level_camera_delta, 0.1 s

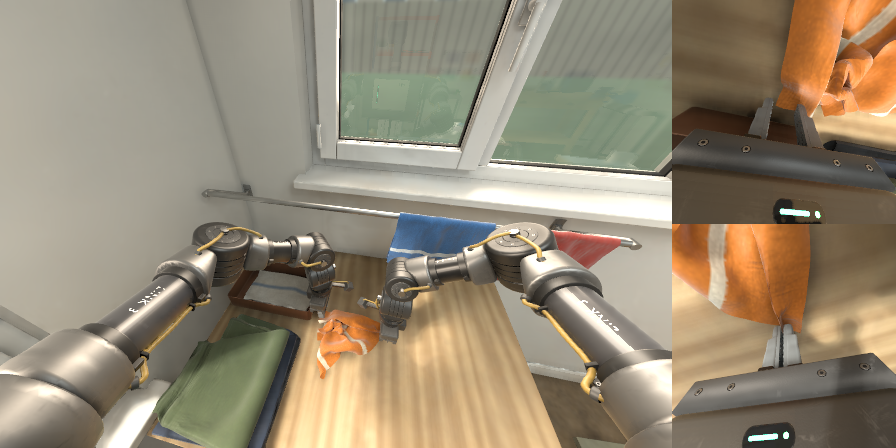R 157 722 341, 2 99 10, 22 -10 97, 2. L -44 715 417, 1 100 3, -21 3 -98, 31. Base. Head 3 39. Camera 744, 0 63 78, 100 0 0

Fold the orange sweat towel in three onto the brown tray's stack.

R500500500500500500498 L501507503499500501507 B500500500
